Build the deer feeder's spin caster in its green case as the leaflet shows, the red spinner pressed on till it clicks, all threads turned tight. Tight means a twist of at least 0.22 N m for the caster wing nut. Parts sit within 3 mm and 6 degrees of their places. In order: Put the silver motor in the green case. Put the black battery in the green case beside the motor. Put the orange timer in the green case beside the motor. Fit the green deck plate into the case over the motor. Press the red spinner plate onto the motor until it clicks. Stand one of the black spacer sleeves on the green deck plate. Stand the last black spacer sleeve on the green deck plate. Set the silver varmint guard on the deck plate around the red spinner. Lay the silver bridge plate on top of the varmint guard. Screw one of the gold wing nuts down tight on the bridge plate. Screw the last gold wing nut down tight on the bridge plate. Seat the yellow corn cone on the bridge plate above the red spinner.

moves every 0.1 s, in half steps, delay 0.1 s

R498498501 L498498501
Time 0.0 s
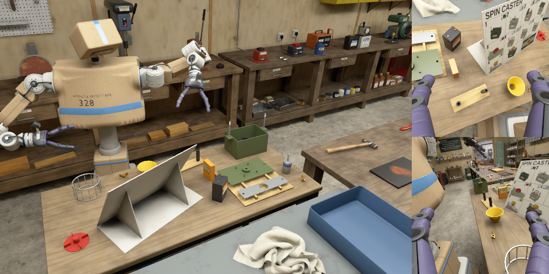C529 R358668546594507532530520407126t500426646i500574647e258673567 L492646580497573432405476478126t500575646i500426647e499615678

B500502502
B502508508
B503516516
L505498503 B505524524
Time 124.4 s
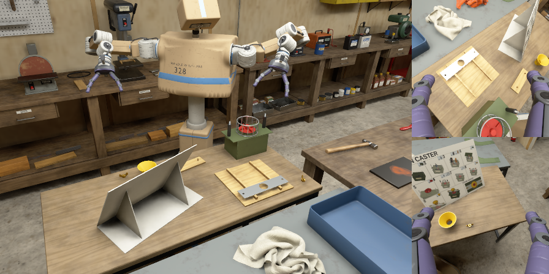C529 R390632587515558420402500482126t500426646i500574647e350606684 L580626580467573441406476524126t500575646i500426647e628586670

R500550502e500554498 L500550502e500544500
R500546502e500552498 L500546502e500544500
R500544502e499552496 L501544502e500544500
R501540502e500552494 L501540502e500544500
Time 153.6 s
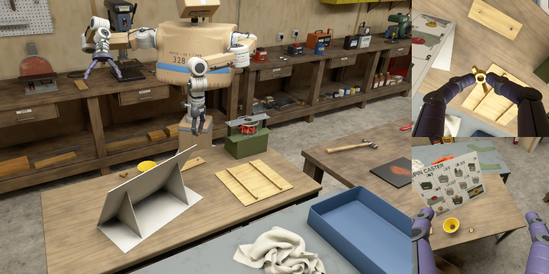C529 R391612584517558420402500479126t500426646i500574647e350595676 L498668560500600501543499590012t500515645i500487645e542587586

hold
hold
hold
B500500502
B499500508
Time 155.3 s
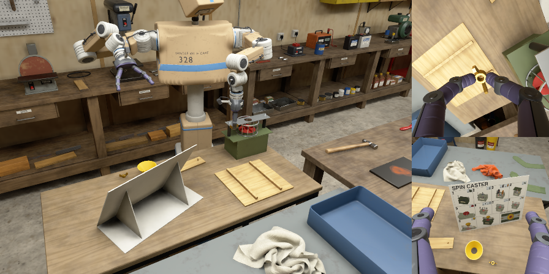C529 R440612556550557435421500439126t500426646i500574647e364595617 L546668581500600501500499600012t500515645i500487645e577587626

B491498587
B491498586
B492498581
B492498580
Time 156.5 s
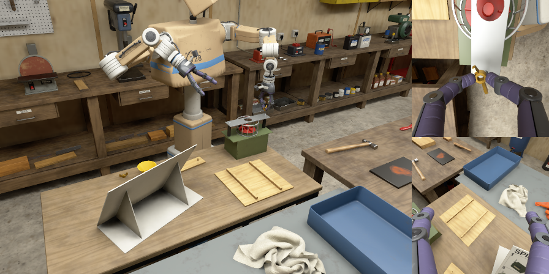C529 R512612556577557473467500406126t500426646i500574647e412595567 L587668635500600501445499583012t500515645i500487645e588587686

hold
hold
hold
hold
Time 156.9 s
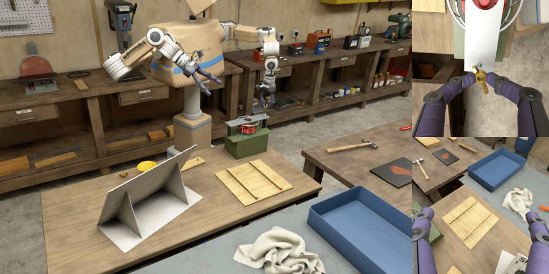C529 R513612556578557474468500405126t500426646i500574647e413595567 L588668636500600501444499583011t500515645i500487645e588587687

R501496504
hold
hold
hold
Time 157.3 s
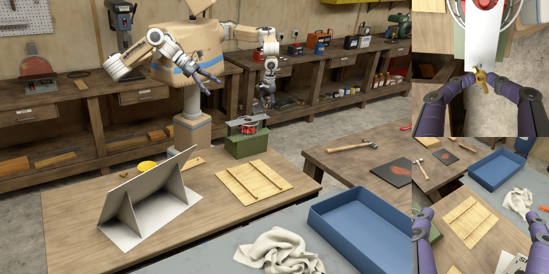C529 R514612556578557474468500405126t500426646i500574647e414595567 L588668636500600501444499583011t500515645i500487645e588587687

L501516504498500501500
L501532502e499512496
L501538502e494510492
L499528504500500502500e494506490
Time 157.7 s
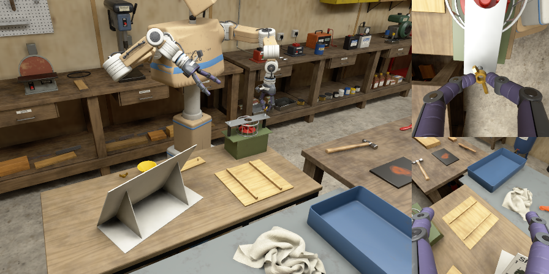C529 R514612556578557474468500405126t500426646i500574647e414595566 L588674636499600500444499583011t500515645i500487645e588588687

L499520504e493510494
L499518504e493508494
hold
hold
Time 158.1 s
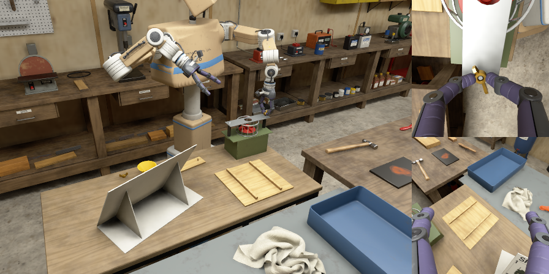C529 R514612556578557474468500405126t500426646i500574647e414595566 L588678636498600500444499583011t500515645i500487645e587589687

hold
L496500507500500498500t500494498i500510496
L496498509501500496500t500498499i500504499
L499496510t500501500i500499500e499490496
L508494510t500504500i500498500e501486496
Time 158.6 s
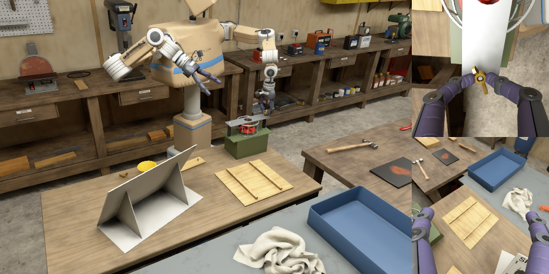C529 R514612556578557474468500405126t500426646i500574647e414595567 L588678636500600500444500583013t500515645i500485645e588589687

L517492506t500506500i500496499e495488495
L524490502t500512501i500488501
L529492493t500510501
L531492485t500507501
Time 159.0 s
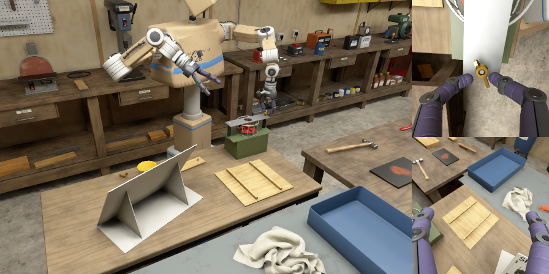C529 R513612556578557474468500405126t500426646i500574647e414596566 L592677637500600500444499583030t500524645i500477646e587587686

L525496475t500503500
L519496468i500498500
L505498464
L491496465
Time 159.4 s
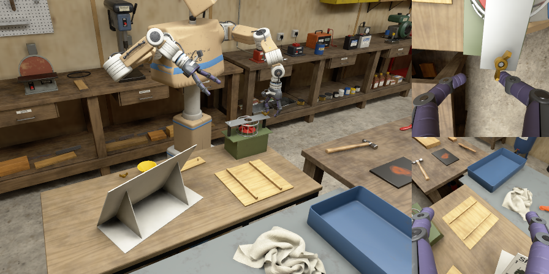C529 R513612556578557474468500405126t500426646i500574647e414596566 L597676631499600501444499583045t500533646i500472646e577590678

L474496471t500495499e450508471
L461498484e478496488
L460500504t500497500e509488506
L462500521e530490518
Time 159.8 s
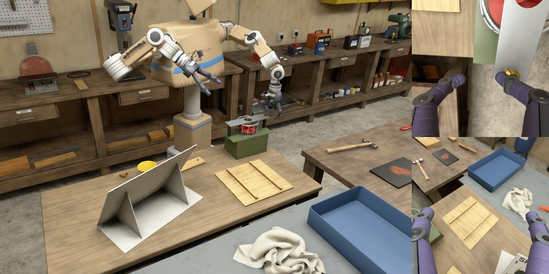C529 R513612556578557474468500405126t500426646i500574647e413595567 L592676625500600501444500583039t500527645i500471646e571590674

L473498534
L483498541t500503501
L497496545t500505501
L510496542
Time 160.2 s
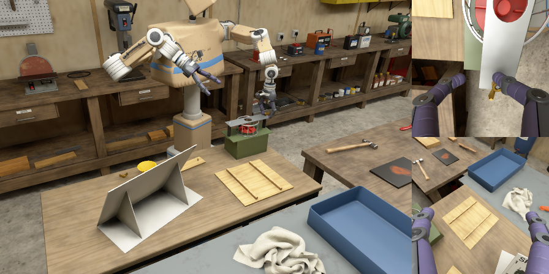C529 R514612556578557474469500405126t500426646i500574647e414595567 L587676630500600500444500583038t500526645i500471646e582587682

L525498533t500505501
L533500523t500505501
L537500509
L534498494
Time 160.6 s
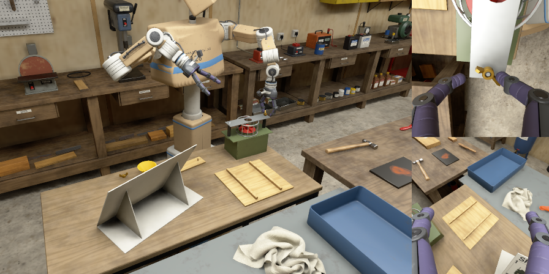C529 R513612556578557474468500405126t500426646i500574647e414595567 L592676635500600500444500583044t500532647i500471646e585588685

L528498480t500499499
L516498471t500497499
L500498467t500495499
L486496467t500494499e436520459
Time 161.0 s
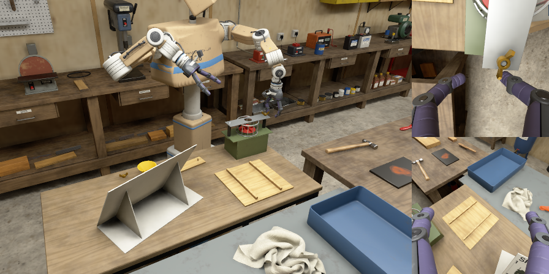C529 R514612556578557474468500405126t500426646i500574647e414595567 L597677630499600501444499583047t500535647i500471646e575591677

L473496475t500493499e460504477
L464498489e484496492
L460498504t500497500
L462500521
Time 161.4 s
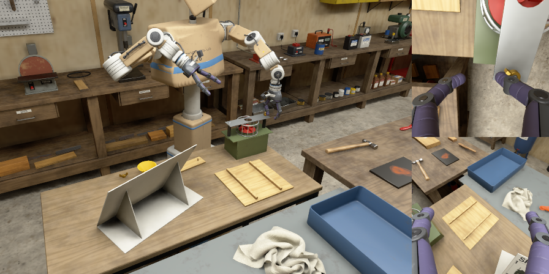C529 R514612556578557474468500405126t500426646i500574647e413595567 L592676625500600500444500583039t500527645i500471646e571590674

L471498534
L481498541t500504501
L497496545t500505501
L510498542t500506501
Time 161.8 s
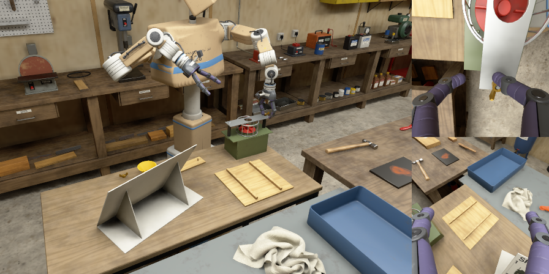C529 R514612556578557474468500405126t500426646i500574647e414595567 L587677630500600500444500583038t500526645i500471646e582588682

L523498533
L531498523t500504500
L537498509t500503500
L536498495
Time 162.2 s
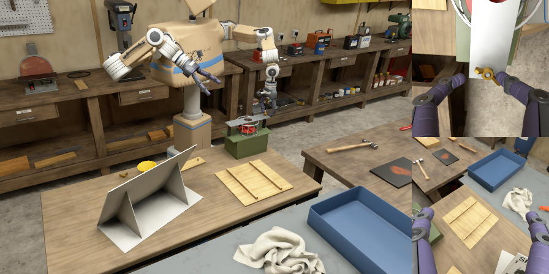C529 R513612556578557474468500405126t500426646i500574647e414595567 L592677635500600500444500583044t500532646i500471646e585587685

L528500480t500499500
L518498471t500497500
L502498468t500496500
L488496468t500495500e434522458
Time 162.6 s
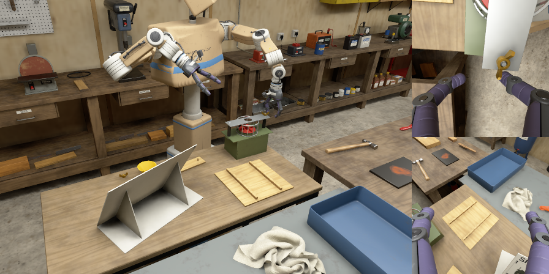C529 R514612556578557474468500405126t500426646i500574647e414595567 L597677630499600501444499583047t500535647i500471646e575591677

L472496474t500494499e459506475
L462498486t500494499e482496489
L458500504e508492502
L460500521
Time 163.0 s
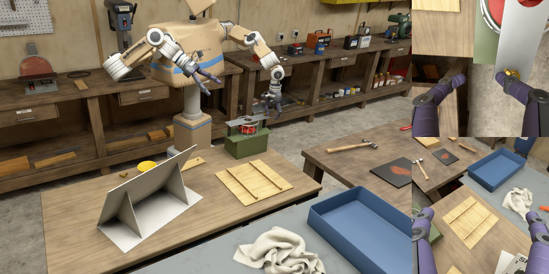C529 R514612556578557474468500405126t500426646i500574647e414595567 L592677625500600500444500583039t500527646i500471646e571591674

L471498534
L481496541t500503501
L497496545t500505501
L510498542t500506501
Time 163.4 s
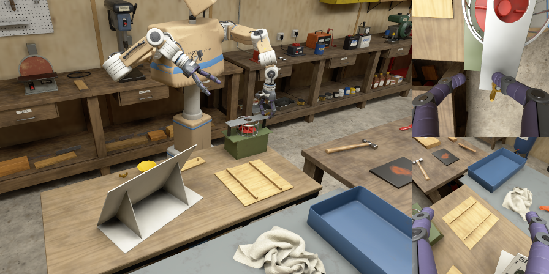C529 R514612556578557474468500405126t500426646i500574647e414595566 L587677630500600500444500583037t500525645i500471646e582588682

L522498535t500506501
L533498525t500505501
L539498510
L538500495
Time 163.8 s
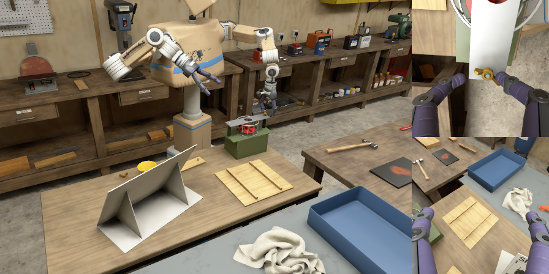C529 R513612556578557474468500405126t500426646i500574647e414595566 L593677635500600500444500583044t500532647i500471646e585588685

L528500480
L516498471t500498499
L500498467t500496499
L488496468t500495499e434522458
